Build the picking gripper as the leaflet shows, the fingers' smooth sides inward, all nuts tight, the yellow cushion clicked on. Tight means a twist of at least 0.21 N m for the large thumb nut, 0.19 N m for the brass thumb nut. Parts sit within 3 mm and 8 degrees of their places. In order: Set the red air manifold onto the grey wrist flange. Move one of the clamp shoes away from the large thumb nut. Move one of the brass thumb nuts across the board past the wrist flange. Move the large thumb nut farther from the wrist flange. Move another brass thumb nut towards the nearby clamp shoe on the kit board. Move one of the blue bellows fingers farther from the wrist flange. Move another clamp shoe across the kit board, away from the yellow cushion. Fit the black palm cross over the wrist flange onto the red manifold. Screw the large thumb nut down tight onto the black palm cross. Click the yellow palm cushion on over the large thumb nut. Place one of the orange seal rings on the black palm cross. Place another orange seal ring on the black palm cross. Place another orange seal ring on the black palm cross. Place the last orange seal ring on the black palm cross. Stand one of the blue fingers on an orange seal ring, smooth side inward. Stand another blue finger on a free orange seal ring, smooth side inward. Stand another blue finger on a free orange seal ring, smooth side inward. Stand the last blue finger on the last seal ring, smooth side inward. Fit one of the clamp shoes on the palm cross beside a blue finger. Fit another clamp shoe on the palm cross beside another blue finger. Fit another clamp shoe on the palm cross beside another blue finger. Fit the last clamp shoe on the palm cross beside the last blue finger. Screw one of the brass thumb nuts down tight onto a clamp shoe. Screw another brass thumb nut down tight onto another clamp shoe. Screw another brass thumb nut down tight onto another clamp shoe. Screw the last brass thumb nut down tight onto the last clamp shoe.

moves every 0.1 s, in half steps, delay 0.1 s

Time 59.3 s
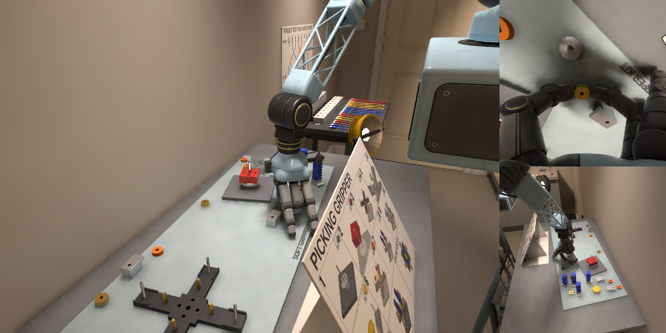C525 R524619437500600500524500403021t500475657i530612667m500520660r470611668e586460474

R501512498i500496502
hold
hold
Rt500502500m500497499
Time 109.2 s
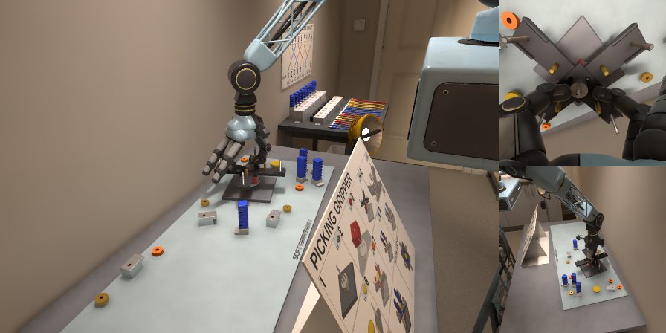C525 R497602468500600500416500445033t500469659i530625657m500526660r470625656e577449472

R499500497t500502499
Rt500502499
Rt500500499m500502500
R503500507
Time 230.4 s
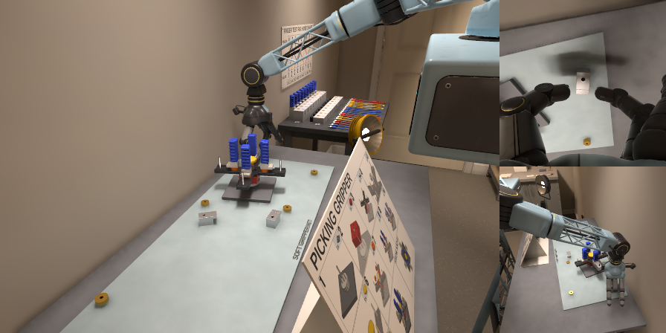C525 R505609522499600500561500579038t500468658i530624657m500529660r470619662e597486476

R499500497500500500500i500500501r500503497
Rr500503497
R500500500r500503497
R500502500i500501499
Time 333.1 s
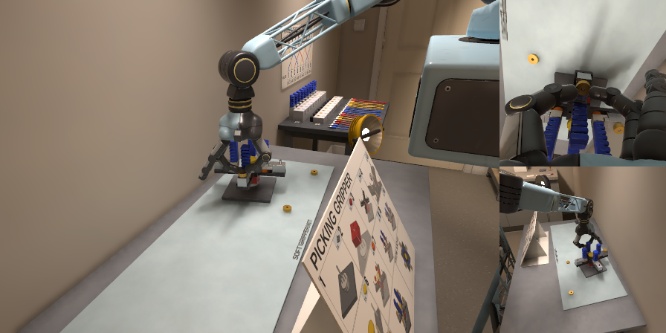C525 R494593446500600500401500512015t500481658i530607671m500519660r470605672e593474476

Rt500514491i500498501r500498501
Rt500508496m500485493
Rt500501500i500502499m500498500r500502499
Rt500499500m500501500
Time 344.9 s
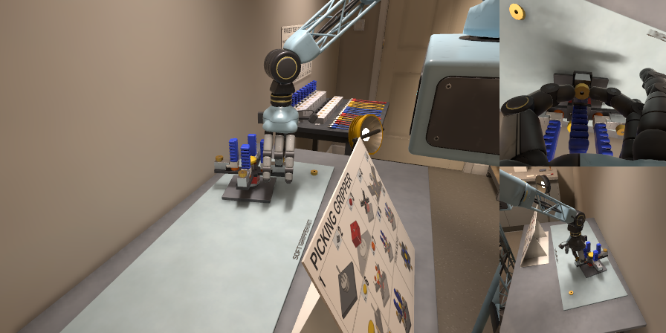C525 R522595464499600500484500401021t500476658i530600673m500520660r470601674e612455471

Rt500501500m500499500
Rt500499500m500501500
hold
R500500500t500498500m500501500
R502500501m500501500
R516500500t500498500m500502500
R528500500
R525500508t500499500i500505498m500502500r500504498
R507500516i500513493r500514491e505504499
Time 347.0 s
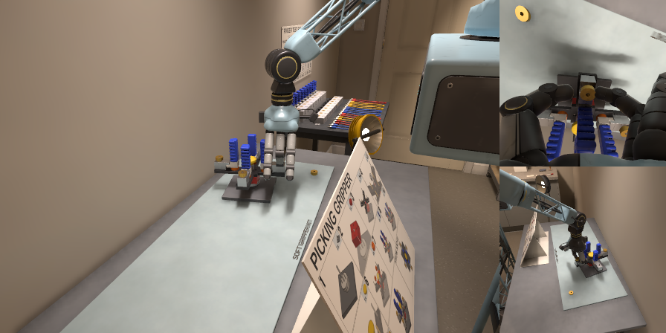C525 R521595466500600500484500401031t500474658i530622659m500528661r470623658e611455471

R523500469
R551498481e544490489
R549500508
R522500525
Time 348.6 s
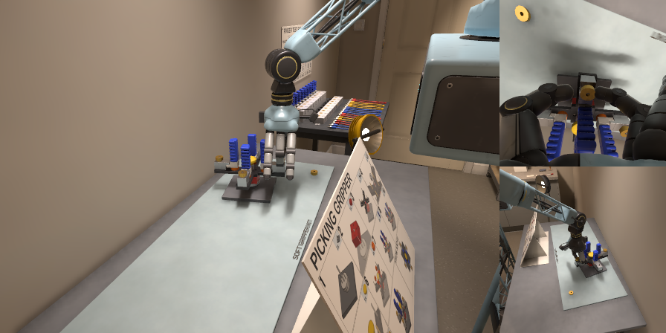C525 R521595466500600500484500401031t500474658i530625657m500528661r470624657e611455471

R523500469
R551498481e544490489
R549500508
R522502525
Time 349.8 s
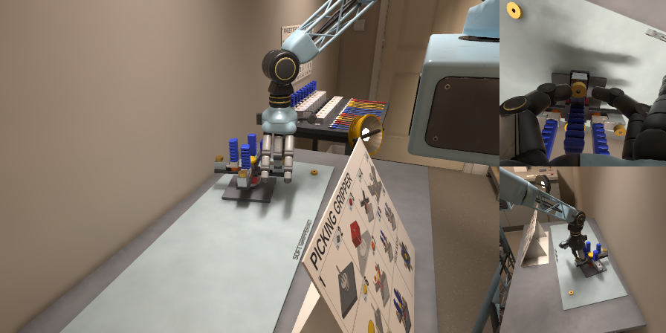C525 R523596462500600501484501401029t500472659i530625657m500524660r470624657e612454471

R475500530
R448500518
R450500494e459510510
R479500473e481508505
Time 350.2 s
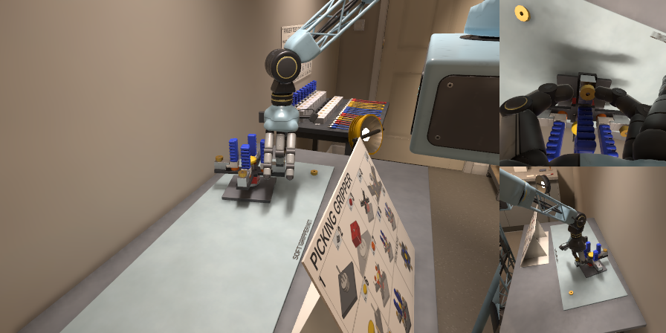C525 R521595466500600500484500401031t500474658i530625657m500528661r470624657e611454471

R523500469e516496496
R552498482e544486489
R549500508e544490489
R522500525
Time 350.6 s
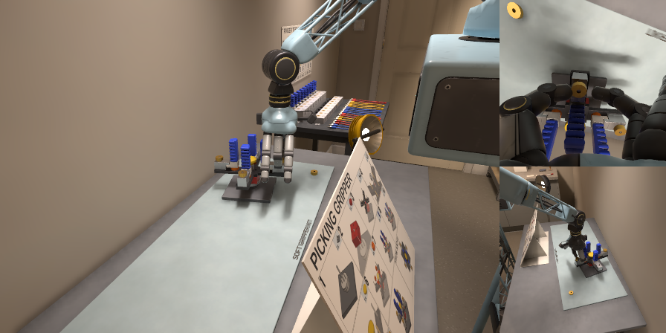C525 R522595462500600501484501401029t500472659i530625657m500524660r470624657e612454471

R475500530
R447500519e461512511
R454500510
hold
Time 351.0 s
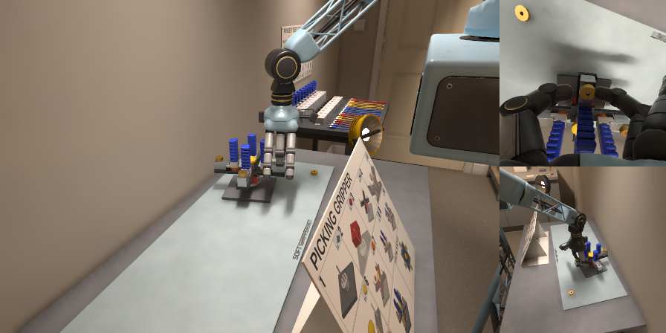C525 R521595466500600500484500401031t500474658i530625657m500528661r470624657e611454471

R499498502
hold
hold
hold
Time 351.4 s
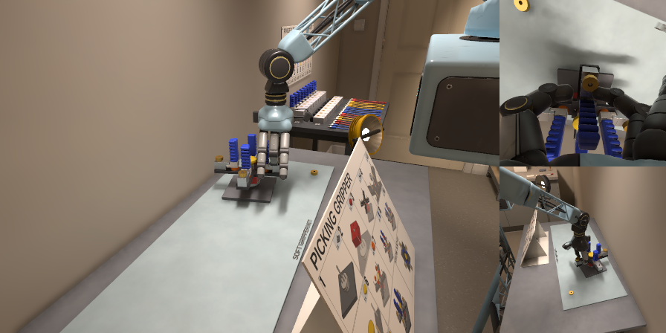C525 R518595467500600500484500401027t500474658i530625657m500524660r470624657e609455472

R497500482
R499500467
R524500468e516494496
R551500484e541490490
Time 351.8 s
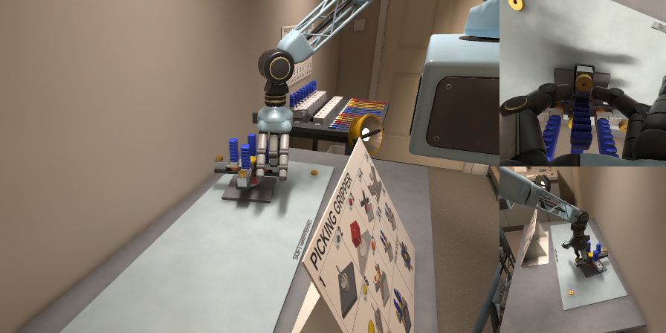C525 R518596464500600500484500401027t500474658i530625657m500524660r470624657e608455472

R549500508e541492490
R522500525e522498494
R475500530e488506504
R448502518e461514511
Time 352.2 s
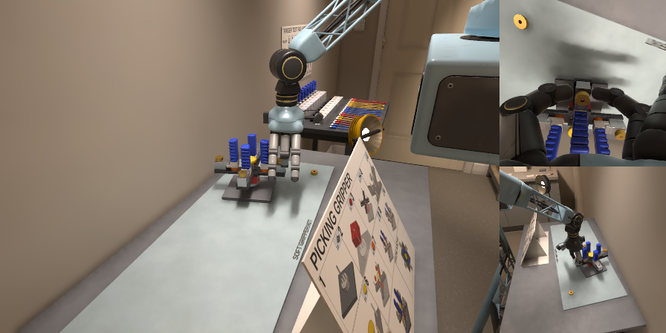C525 R525595464500600500484500401027t500473658i530625657m500524660r470624657e614453470

R450500494e459508510
R479500473e481502505
R523498469e514492497
R552498482e541488490
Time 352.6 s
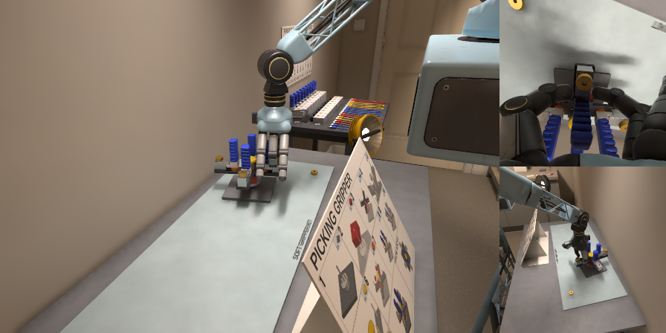C525 R518596464500600500484500401027t500474658i530625657m500524660r470624657e608455472

R548500510
R522502525
R478500529
R449500516e463514511
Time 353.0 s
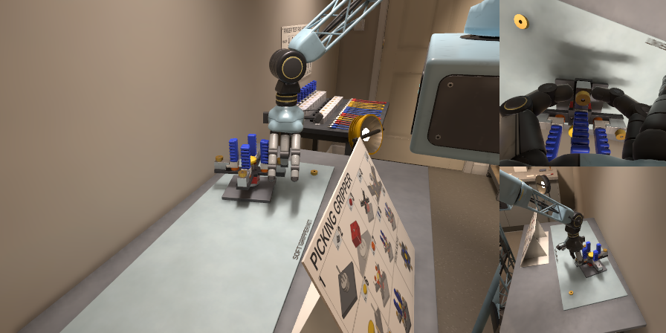C525 R525595465500600500484500401027t500473658i530625657m500524660r470624657e614453470

R450500494
R479502473
R523498469
R552498482e544488489
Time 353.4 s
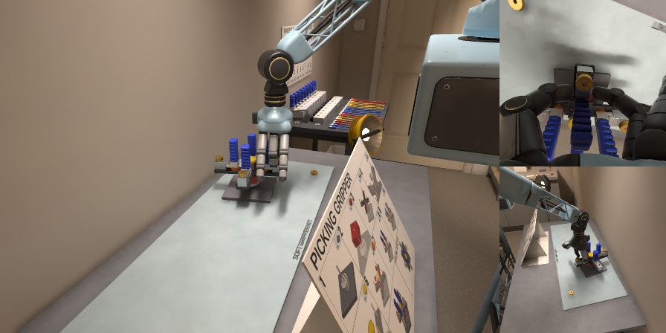C525 R518596464500600500484500401027t500474658i530625657m500524660r470624657e608455472

R549500508e546494490
R522502525e524502495
R475500530e485508505
R446502517e461512511
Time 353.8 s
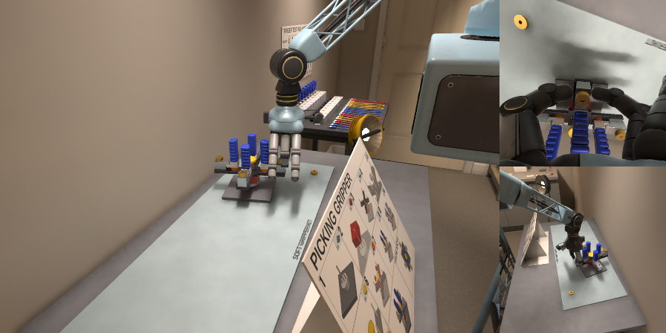C525 R526595465500600500484500401027t500473658i530625657m500524660r470624657e614453470

R450500494e459510510
R479500473
R523498469
R552498482e541486490
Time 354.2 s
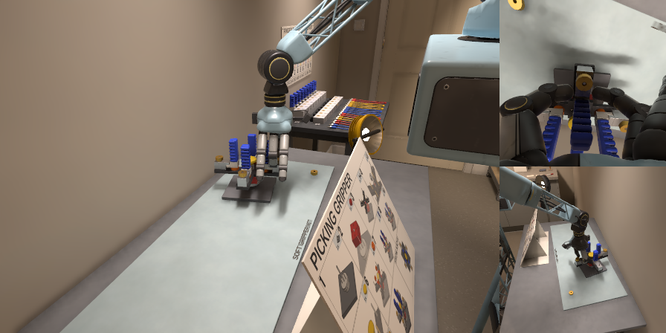C525 R518596464500600500484500401027t500474658i530625657m500524660r470624657e608455472

R549500508e541492490
R522500525e522500494
R475500530e488506504
R448500518e461514511
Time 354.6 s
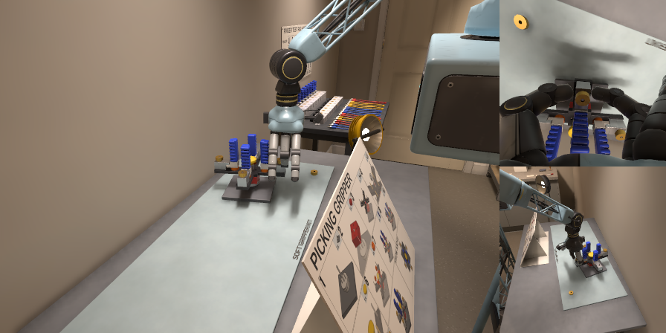C525 R526595464500600500484500401027t500473658i530625657m500524660r470624657e614453470

R450500494e456510511
R479502473e481502505
R523500469e516494496
R552498482e544486489
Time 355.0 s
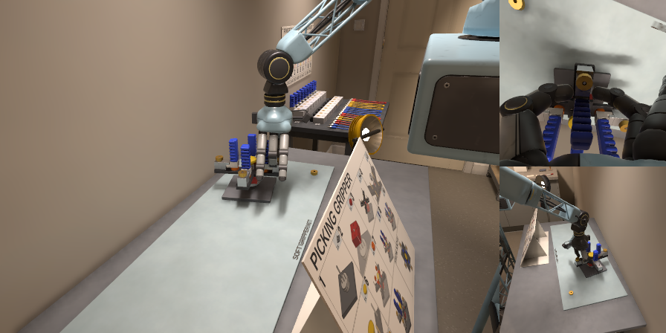C525 R518596464500600500484500401027t500474658i530625657m500524660r470624657e607455472

R549498508e544488489
R522500525
R477500531
R448502518
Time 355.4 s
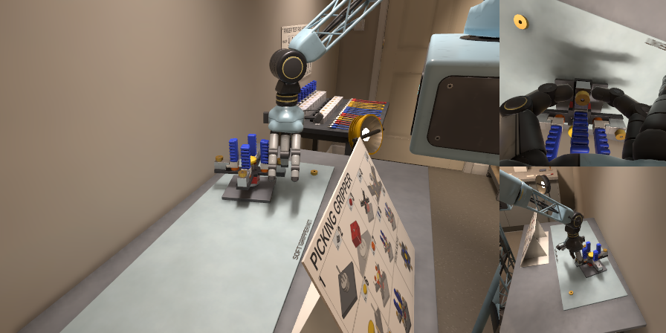C525 R526595464500600500484500401027t500473658i530625657m500524660r470624657e614453470

R450500494e459512510
R479500473e481508505
R523500469e514496497
R552498482e544486489
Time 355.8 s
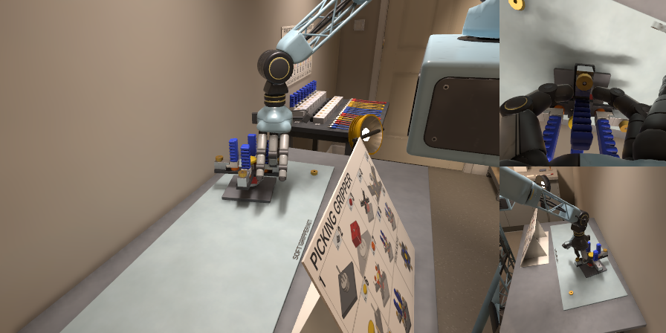C525 R518596464500600500484500401027t500474658i530625657m500524660r470624657e608454472

R547500507
R522500525
R475500530
R448502518e461514511
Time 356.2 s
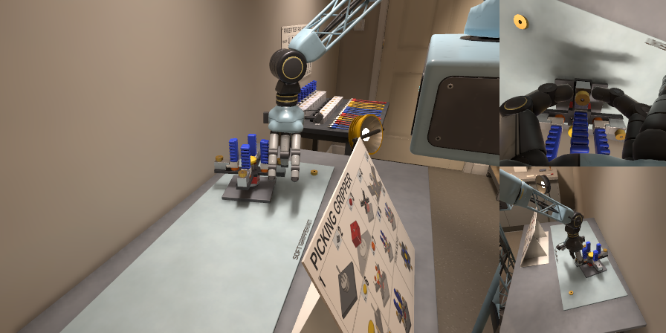C525 R526595464500600500484500401027t500473658i530625657m500524660r470624657e614452470

R450500494e461516511
R480500474
R523498469
R551500481e537488489
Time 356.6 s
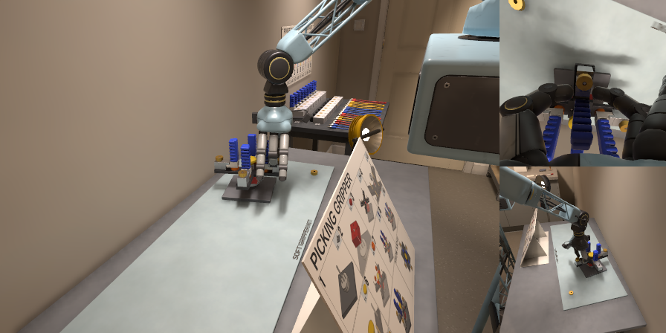C525 R518595464500600500484500401027t500474658i530625657m500524660r470624657e607454472

R547500507e544492489
R522500525
R477500531
R448500518e458514512
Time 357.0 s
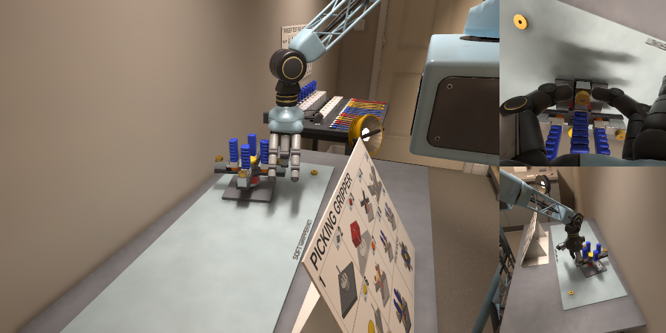C525 R526595464500600500484500401027t500473658i530625657m500524660r470624657e614452470

R449500493e461512511
R479502473e481502505
R523500469e516494496
R552498480
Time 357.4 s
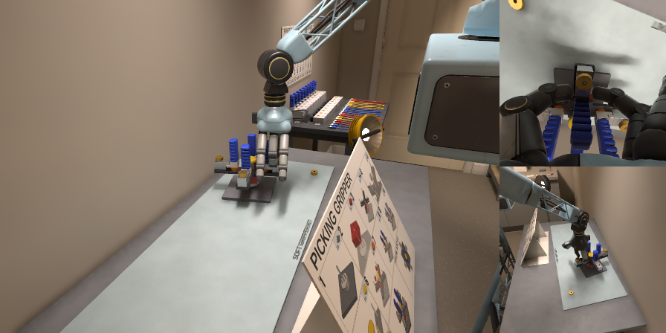C525 R518596464500600500484500401027t500474658i530625657m500524660r470624657e607454472

R546500490
hold
Rt500502499
hold
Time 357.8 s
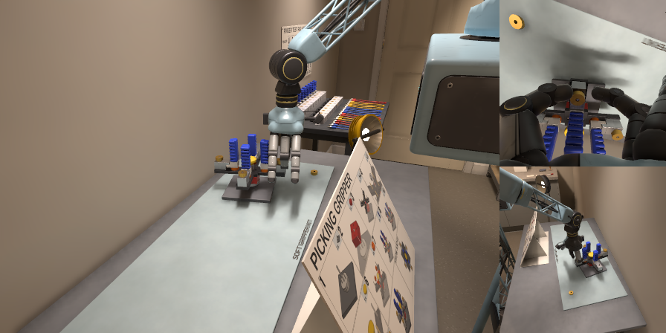C525 R525595461500600500484500401028t500473658i530625657m500524660r470624657e613452470

R501500503
R501500517
R498500531t500502499
R474500531t500501500e483510506
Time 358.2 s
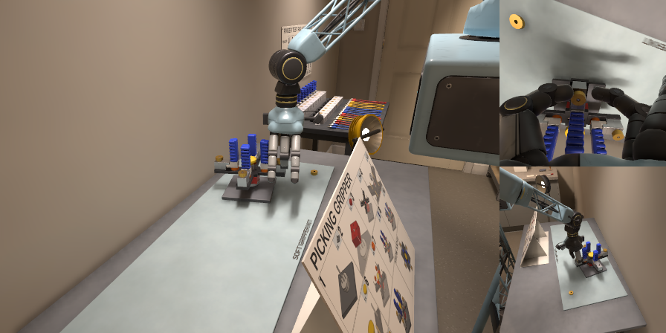C525 R525596462500600500484500401027t500474658i530625657m500524660r470624657e613452470

R450500514t500500501e461518511
R451500492t500499500e466512510
R479500473
R525498470
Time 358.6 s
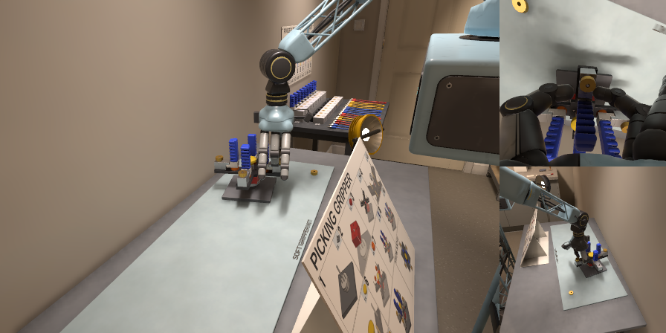C525 R518596466500600500484500401027t500474658i530625657m500525660r470624657e608454472

R552498482e541486490
R549502508e546494490
R522502525t500502500
R475500530
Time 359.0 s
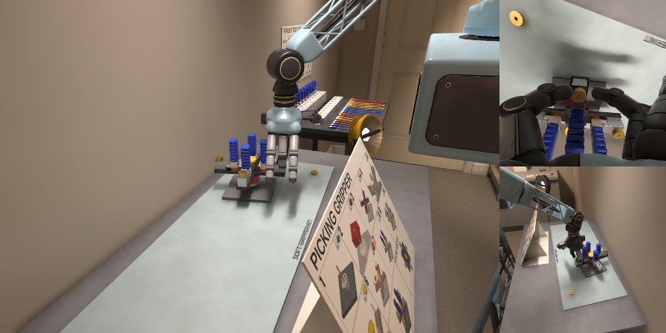C525 R525595463500600500484500401028t500472658i530625657m500524660r470624657e613452470

R446500517e461512511
R450500494e459512510
R481500473e484504504
R523498469e516492496
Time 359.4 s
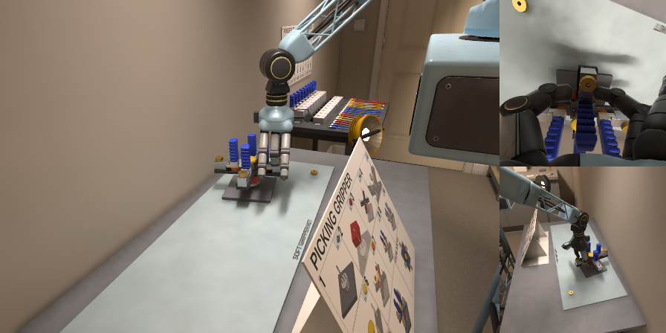C525 R518596466500600500484500401028t500474658i530625657m500525660r470624657e608454472

R552498482e544486489
R549500508
R522502525
R475500530
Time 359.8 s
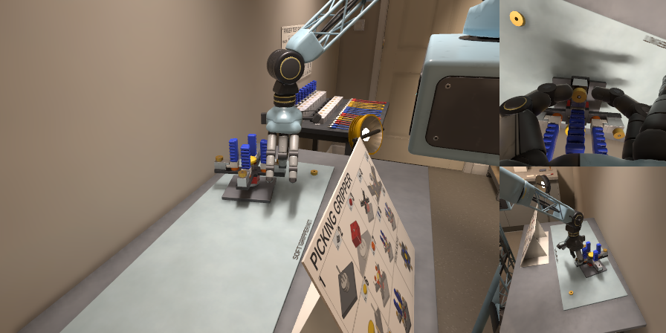C525 R525595463500600500484500401028t500473658i530625657m500524660r470624657e613452470

R448500518t500499500m500502500e461514511
R455500501t500498500m500500499
R486500489500496500500
R508496486500468500500e504490498
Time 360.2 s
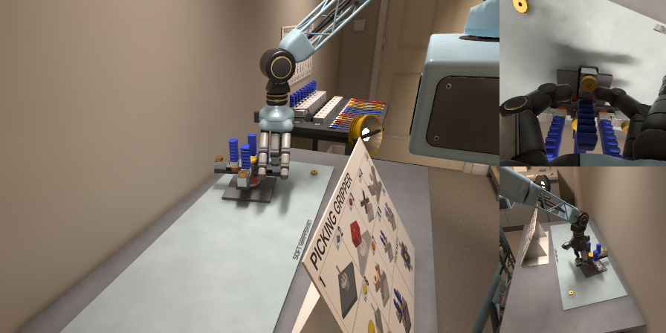C525 R518595466500600500484500401031t500473658i530625657m500527660r470624657e608454471

R512492491500436500500e505486496
R512492496500418500500e508484495
R511490497500416500500t500501500e508482495
R510490499502436501500t500504500m500497501e503486495
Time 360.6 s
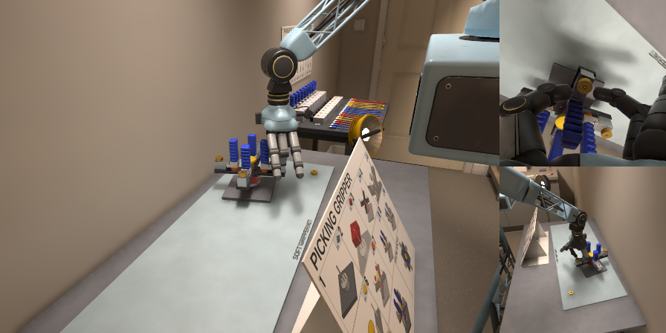C525 R520594464500600500522500402031t500472658i530625657m500526660r470624657e608451471

Rt500505500m500496501e499492497
R500500500500494500500t500505500m500495500
R498500499m500495500
Rt500503500m500495500
